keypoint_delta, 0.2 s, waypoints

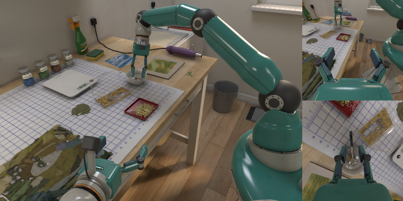R -76 462 823, -16 89 -42, -97 -21 -8, 34. L -80 384 342, 30 18 94, 95 0 -31, 96. Camera 527, -2 60 80, 100 4 0

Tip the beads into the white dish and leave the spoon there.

R500500500500500500500500500 L500500500500500500500500500
